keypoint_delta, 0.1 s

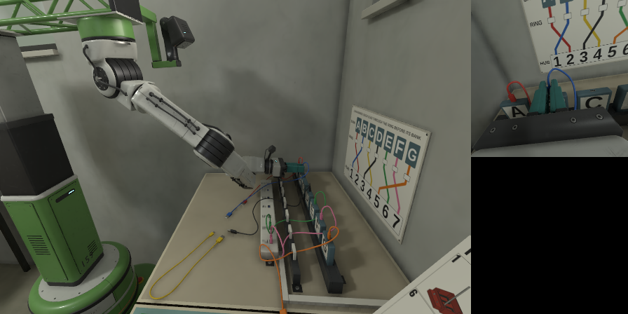R 255 395 848, 99 9 -7, -7 1 -100, 10. Base. Camera 514, -2 36 93, 100 6 0

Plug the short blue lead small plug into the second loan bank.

R500506501500503488501503508 B500500500
